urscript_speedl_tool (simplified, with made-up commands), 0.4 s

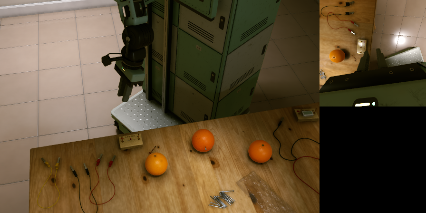R -110 903 852, -24 95 -22, -53 6 85, 22. Camera 1065, 1 75 66, 100 -1 0

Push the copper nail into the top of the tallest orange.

speedl(in_tool([-0.048, -0.167, 0.106, -0.01, -0.50, -0.52]), a=5)
rq_move(204)
